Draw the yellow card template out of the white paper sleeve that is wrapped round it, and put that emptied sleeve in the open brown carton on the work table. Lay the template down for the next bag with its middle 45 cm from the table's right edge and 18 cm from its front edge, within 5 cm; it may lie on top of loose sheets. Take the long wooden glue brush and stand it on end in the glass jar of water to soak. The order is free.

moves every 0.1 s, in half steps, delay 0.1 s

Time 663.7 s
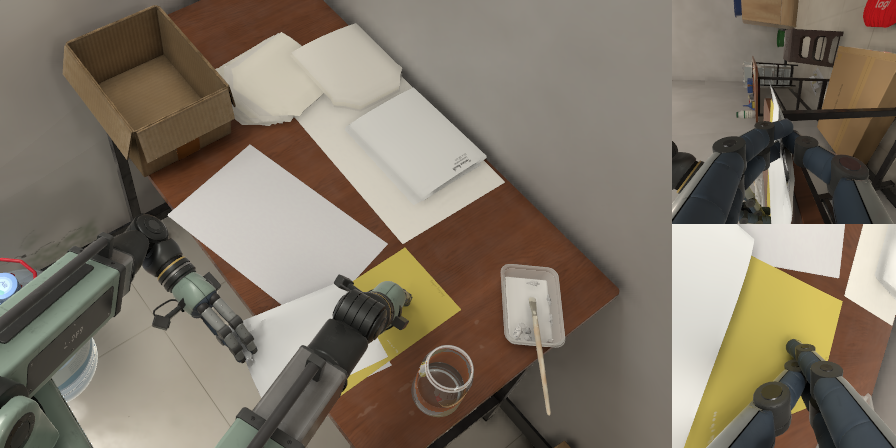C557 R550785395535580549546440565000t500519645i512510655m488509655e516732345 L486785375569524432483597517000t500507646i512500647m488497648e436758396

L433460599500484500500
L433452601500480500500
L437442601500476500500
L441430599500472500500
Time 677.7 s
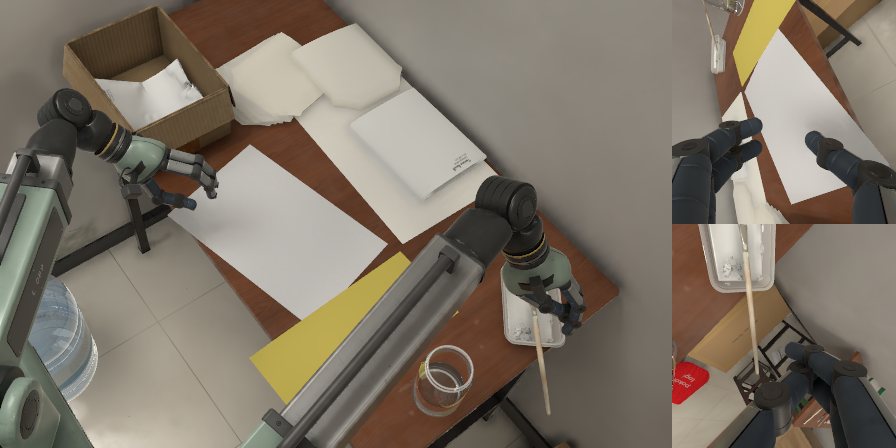C557 R601743369550582473586450506000t500527640i512509648m488510649e555696367 L467761428577563487437577496040t500529646i512472646m488472646e418722411

L543558392495540470500
L543560392495540470500
L543560392497540470500
L545560394497540472500
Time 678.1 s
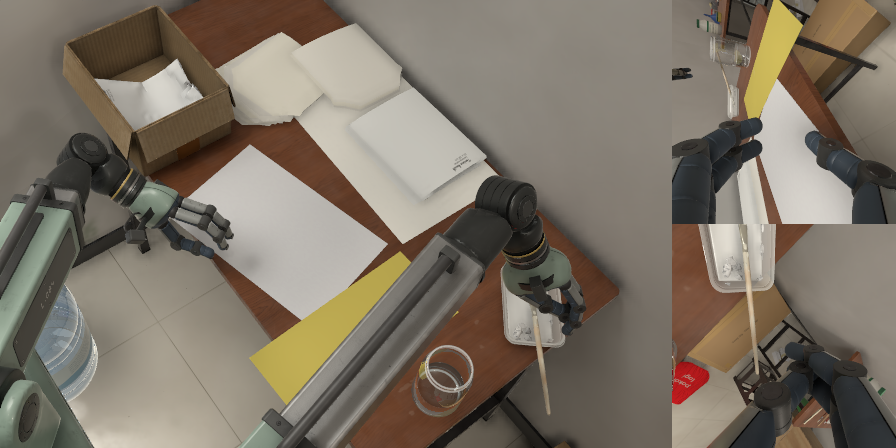C557 R601743369550582473586450506000t500527640i512509648m488510649e555696367 L474771410581548468451587506040t500529646i512472646m488472646e421736406

L545560394497540472500
L545560396495540472500
L543558398495538472500
L536548414497532476500
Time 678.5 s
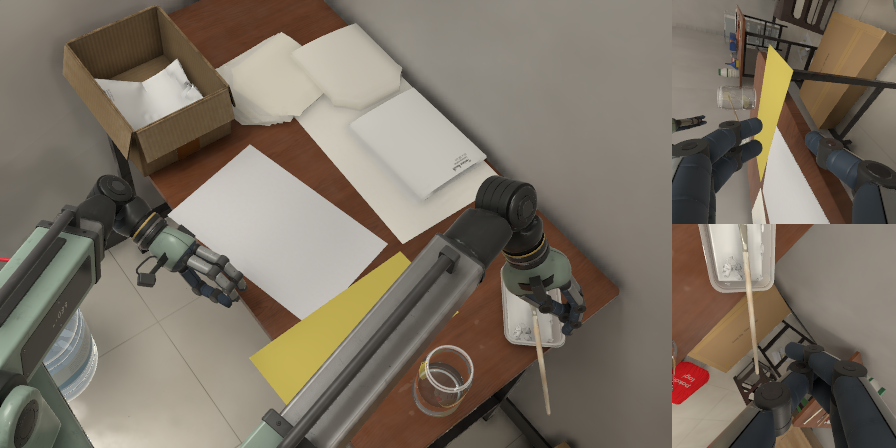C557 R601743369550582473586450506000t500527640i512509648m488510649e555696367 L481780393579535449468594514040t500529646i512472646m488472646e428750401

L527536433499524482500
L516522459498516490500
hold
hold
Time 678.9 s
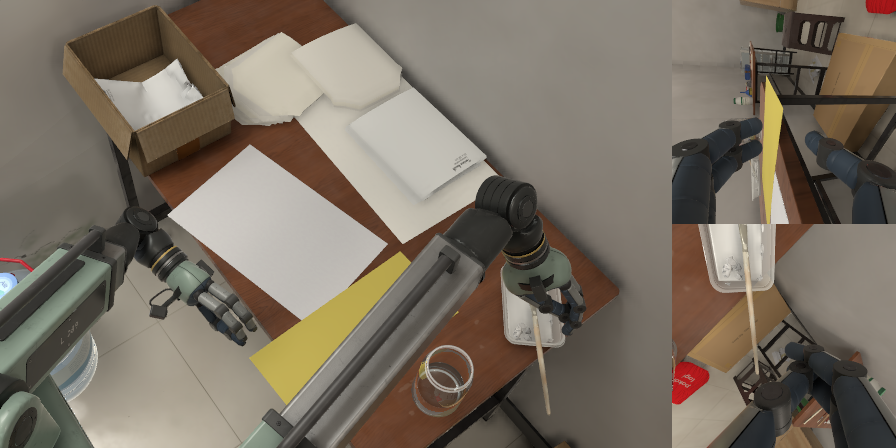C557 R601743369550582473586450506000t500527640i512509648m488510649e555696367 L486787381574525437481597516040t500529646i512472646m488472646e434760398

L502500498500500500500
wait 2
L500498500
L504498494t500494500i500505500m500505500
L515498487
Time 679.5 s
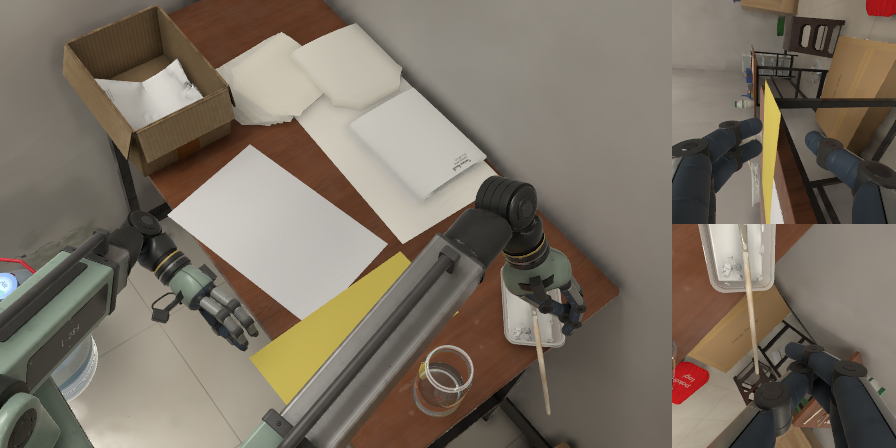C557 R601743369550582473586450506000t500527640i512509648m488510649e555696367 L487788380573524436482597516040t500529646i512472646m488472646e435760398

L529500473
L542500462t500494500i500505500m500505500
L550500454t500494500i500505500m500504500
L550500450t500494500m500504500
